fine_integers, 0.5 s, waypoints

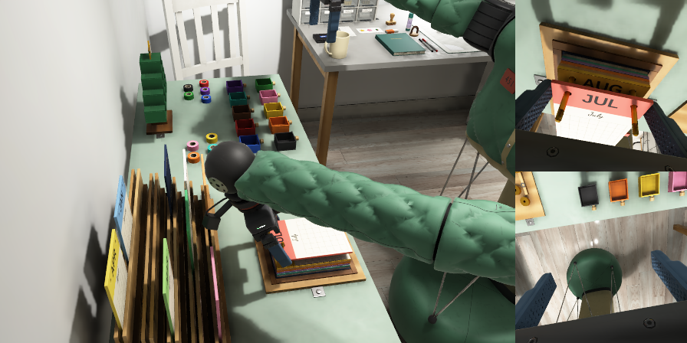R 608 -206 314, 0 0 -100, 0 -100 0, 110. L 823 201 56, -43 3 -90, -8 -100 0, 104. Camera 1006 752 684, -19 -76 -62, -97 24 1
60795,-20637,31353,31411,-8,-37,11000,82261,20052,5621,-30465,1215,6831,10431

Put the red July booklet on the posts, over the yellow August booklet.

60783,-20625,31363,31405,-7,-22,11000,82308,20089,4677,-30469,1214,6830,11000
